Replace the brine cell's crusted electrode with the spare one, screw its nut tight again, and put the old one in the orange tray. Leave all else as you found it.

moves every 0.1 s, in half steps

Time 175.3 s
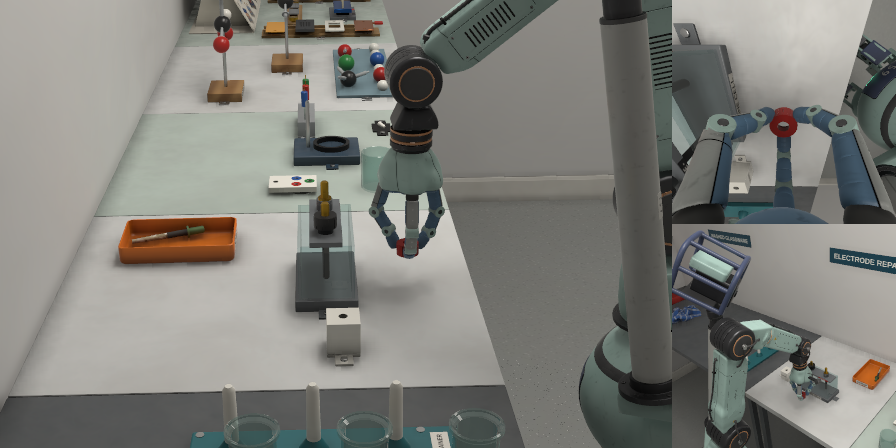C524 R525658589500600500588500452026t500479646i518510646m480511646e600549593

R498392501
R492394502500498500500
R466408509500492500500
R437428518501486497500
R410460527501480497500
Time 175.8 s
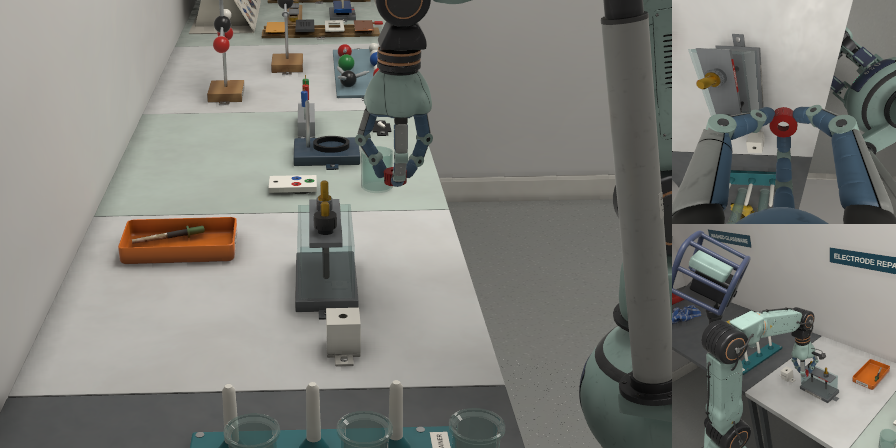C524 R518629591500600500591500457026t500479646i518510646m480511646e603548593

R399488531500478500500
R402502529500478500500
R415508527500480500500
R446518518501488502500
R477524508501494502500
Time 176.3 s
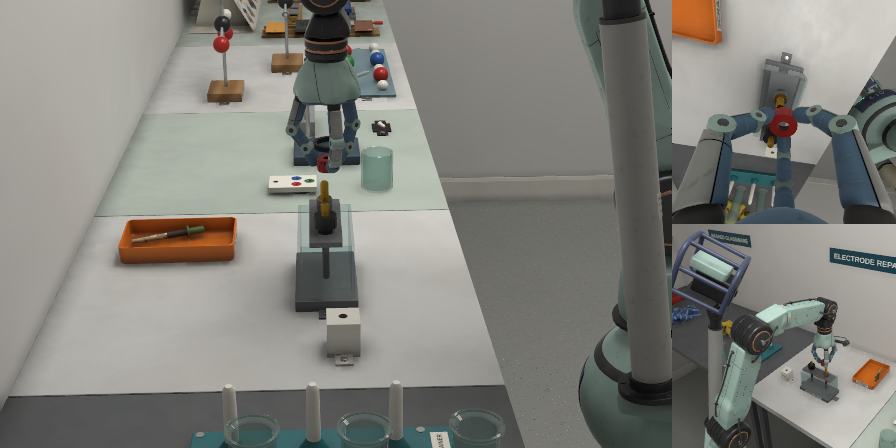C524 R495629598501600500597499474026t500479646i518510646m480511646e581554594

R494514501501498502500
R500506500
R500502500
hold
R500502500
